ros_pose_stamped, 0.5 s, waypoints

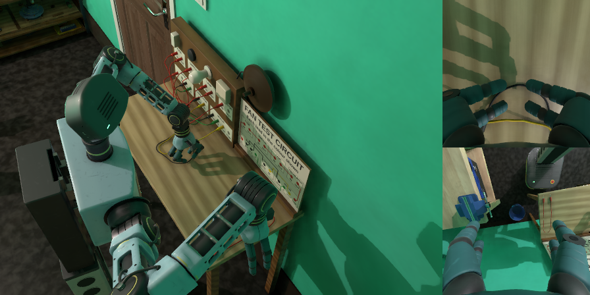R 315 -354 436, 0 0 -100, 0 100 0, 112, tips 19 -66 131, 19 66 131, -19 66 131, -19 -66 131. L 367 256 14, 4 -20 -98, -99 -15 0, 24, tips 19 20 109, 19 -20 109, -19 -20 109, -19 20 109. Base. Camera 52 -763 1382, 26 58 -77, 92 -39 2
right_pose: {position: {x: 0.3151, y: -0.3544, z: 0.4363}, orientation: {x: 0.000, y: -1.000, z: -0.001, w: 0.001}}
right_gripper: {position: 0.1117}
right_thumb: {thumb_x: 0.0186, thumb_y: -0.0658, thumb_z: 0.1312}
right_index: {index_x: 0.0186, index_y: 0.0657, index_z: 0.1312}
right_middle: {middle_x: -0.0186, middle_y: 0.0657, middle_z: 0.1312}
right_ring: {ring_x: -0.0186, ring_y: -0.0657, ring_z: 0.1312}
left_pose: {position: {x: 0.3674, y: 0.2556, z: 0.0138}, orientation: {x: 0.756, y: -0.647, z: 0.081, w: 0.066}}
left_gripper: {position: 0.0240}
left_thumb: {thumb_x: 0.0186, thumb_y: 0.0200, thumb_z: 0.1092}
left_index: {index_x: 0.0186, index_y: -0.0202, index_z: 0.1088}
left_middle: {middle_x: -0.0186, middle_y: -0.0202, middle_z: 0.1091}
left_ring: {ring_x: -0.0186, ring_y: 0.0204, ring_z: 0.1089}
base: {forward: 0.0000, left: 0.0000, turn_left: 0.000}

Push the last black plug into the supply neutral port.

left_pose: {position: {x: 0.3719, y: 0.2282, z: -0.0032}, orientation: {x: 0.756, y: -0.646, z: 0.082, w: 0.071}}
left_gripper: {position: 0.0242}
left_index: {index_x: 0.0186, index_y: -0.0195, index_z: 0.1090}
left_middle: {middle_x: -0.0186, middle_y: -0.0211, middle_z: 0.1093}
left_ring: {ring_x: -0.0186, ring_y: 0.0202, ring_z: 0.1088}
